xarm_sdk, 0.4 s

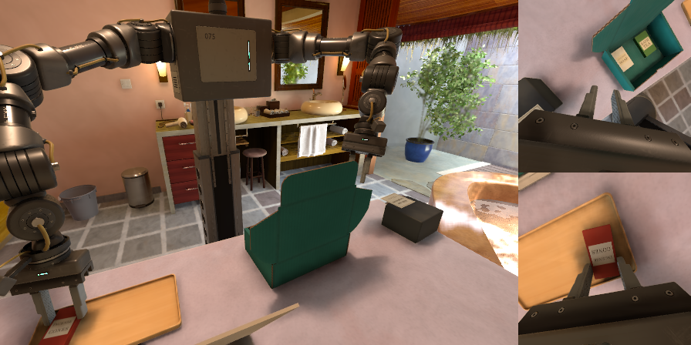R 526 -528 27, 17 -4 -98, -25 -97 0, 45. L 578 191 181, 22 -38 -90, -76 -64 9, 26. Base. Camera 983 -332 455, -82 43 -39, 47 88 -1
right.set_servo_cartesian([525.9, -528.2, 26.5, -179.9, -10.1, -14.2])
right.set_gripper_position(345)
left.set_servo_cartesian([578.5, 191.1, 181.3, 174.6, -25.5, -47.6])
left.set_gripper_position(203)
base.move(0.0, 0.0, 0.0)

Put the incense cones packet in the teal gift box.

right.set_servo_cartesian([526.0, -527.8, 58.2, -180.0, -10.1, -14.2])
right.set_gripper_position(329)
left.set_servo_cartesian([578.4, 191.2, 181.3, 174.6, -25.5, -47.6])
